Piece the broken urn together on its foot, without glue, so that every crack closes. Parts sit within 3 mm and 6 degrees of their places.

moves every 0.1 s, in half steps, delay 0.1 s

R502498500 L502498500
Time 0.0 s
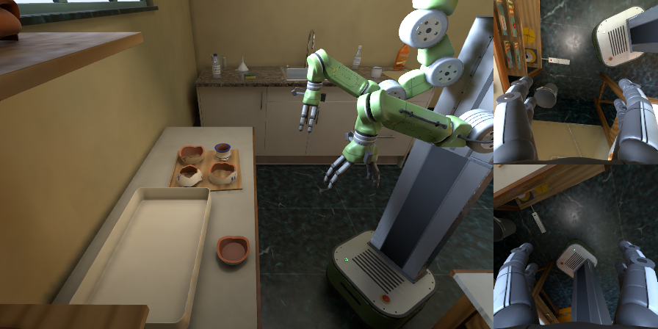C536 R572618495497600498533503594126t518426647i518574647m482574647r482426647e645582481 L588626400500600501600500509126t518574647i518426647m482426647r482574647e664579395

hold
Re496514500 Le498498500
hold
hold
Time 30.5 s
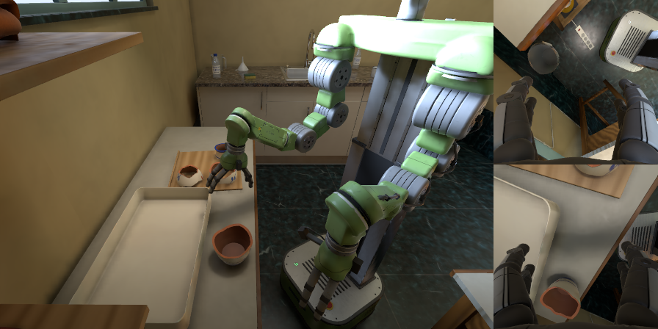C536 R488646422482598500588516545126t519422644i518577645m482577645r482422644e557617458 L551643324500600501567500575126t518574647i518426647m482426647r482574647e607607369

R495500594517430509500
R495498596517430509500
R496498598519432511500
R494500603519436511500
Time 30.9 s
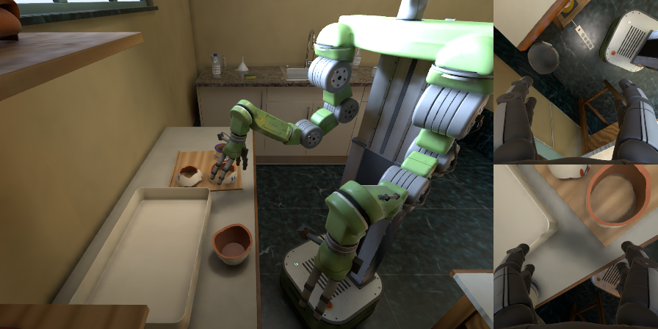C536 R486645442476597499553514584126t519422644i518577645m482577645r482422644e566617467 L551643324500600501567500575126t518574647i518426647m482426647r482574647e607607369

R494500605519438509500
R492506603518444507500e525506515
R489514595516452507500e517510509
R488524569512468505500e508514506 Le500498500
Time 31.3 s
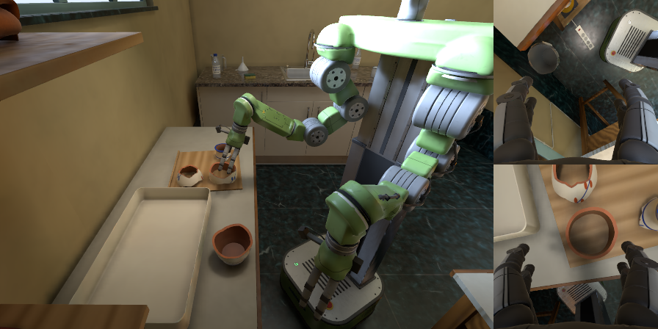C536 R484646463470595499513505599126t519422644i518577645m482577645r482422644e573618471 L551642324500600501567500575126t518574647i518426647m482426647r482574647e607607369

R488524539508484504500
R493518516
R498510506
hold
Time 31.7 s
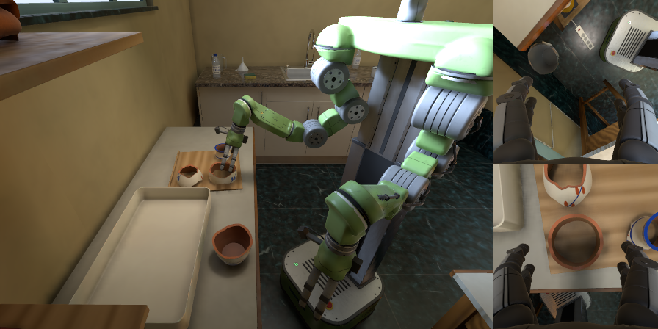C536 R482651471468595500501500600126t519422644i518577645m482577645r482422644e574620472 L551642324500600501566500575126t518574647i518426647m482426647r482574647e607607369

hold
hold
R502500500
hold
R502500498
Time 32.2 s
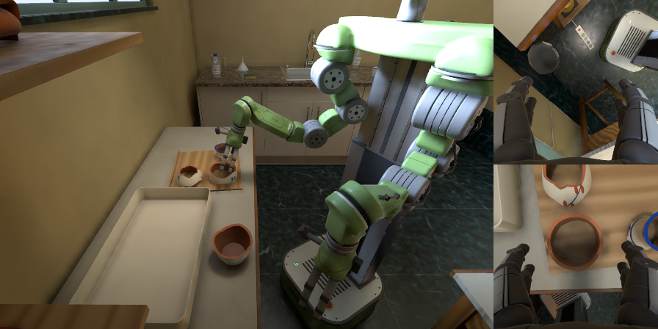C536 R482651471468595501502500600126t519422644i518577645m482577645r482422644e574620472 L551642324500600501567500575126t518574647i518426647m482426647r482574647e607607369

R502500498
hold
hold
R496516500
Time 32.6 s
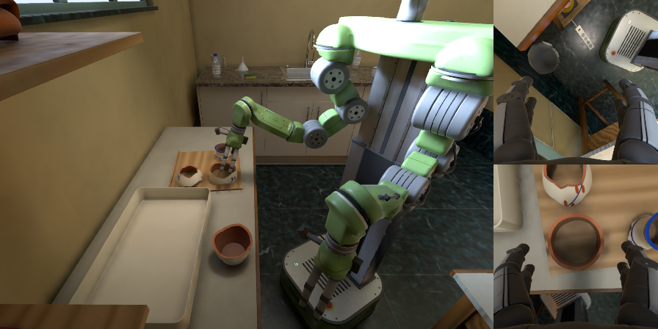C536 R482652471468595501502500600126t519422644i518577645m482577645r482422644e574620472 L551642324500600501567500575126t518574647i518426647m482426647r482574647e607607369

R490534501
R486548499
R484552501
R484546501
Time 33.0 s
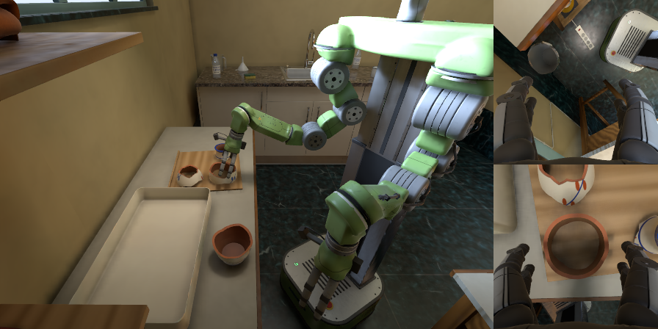C536 R480659470468595501502500600126t519422644i518577645m482577645r482422644e573623472 L551642324500600501567500575126t518574647i518426647m482426647r482574647e607607369

R488536501t500508502i500498501m500498501r500502501
R494526500t500510503i500495502m500496502r500504503
R496518500t500509502m500496502r500504502
Ri500496501m500496501r500505501
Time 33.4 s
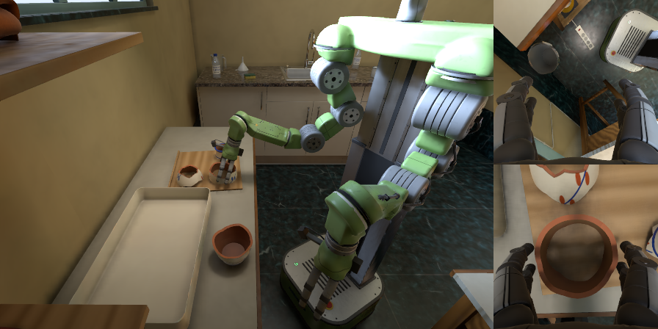C536 R477667470468595501502500600126t519430647i518574646m482575646r482424646e572625472 L551642324500600501567500575126t518574647i518426647m482426647r482574647e607607369

Ri500494500m500494500r500506500
Rt500501500i500495500m500495500r500505500
Rt500502500i500495500m500495500r500505500
Ri500501500m500495500r500505500
Rt500497500i500501500m500495500r500505500
Rt500503501i500492502m500493502r500507502
Rt500516503i500473504m500475504r500525504
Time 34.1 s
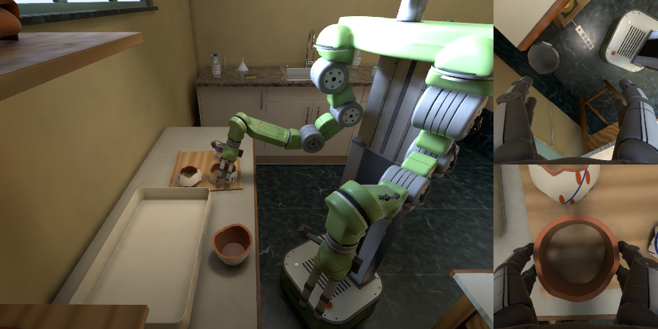C536 R477667470468595500502500600120t519433647i518569646m482567646r482434646e572626472 L551642324500600501567500575126t518574647i518426647m482426647r482574647e607607369

Rt500528503i500456502m500458502r500542502
Rt500532502i500452499m500452499r500549499
R502500502m500452499
hold
Ri500453499
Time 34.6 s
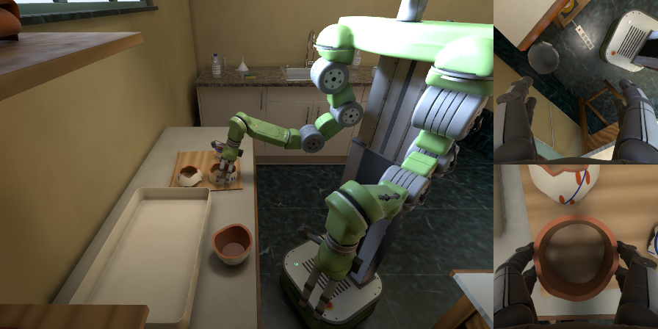C536 R477667470468595500502500600113t519435647i518565647m482564647r482435647e572626472 L551642324500600501567500575126t518574647i518426647m482426647r482574647e607607369

R502500500
R502488500
R502466500
R502436496
R503414490
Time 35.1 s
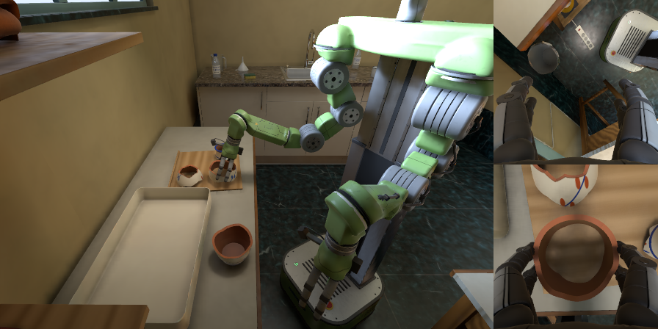C536 R477663470468595500502500600113t520435647i518565647m482564647r482435647e571625472 L551642324500600501567500575126t518574647i518426647m482426647r482574647e607607369

R505414486
R503434488
R504460492
R502482496
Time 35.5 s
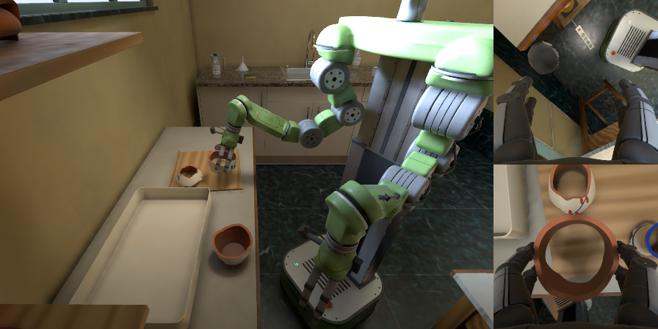C536 R477648468468595501502500600113t520435647i518565647m482564647r482435647e569620472 L551642324500600501567500575126t518574647i518426647m482426647r482574647e607607369

hold
hold
hold
R507494474500494502500
R511490445500490502500
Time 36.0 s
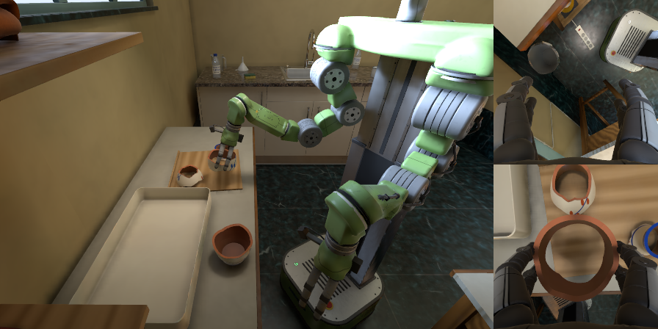C536 R477647468468595501502500600113t520435647i518565647m482564647r482435647e568619472 L551642324500600501567500575126t518574647i518426647m482426647r482574647e607607369

R517488413500482500500
R520484391500474500500
R521484381498468500500
R523484379498466500500
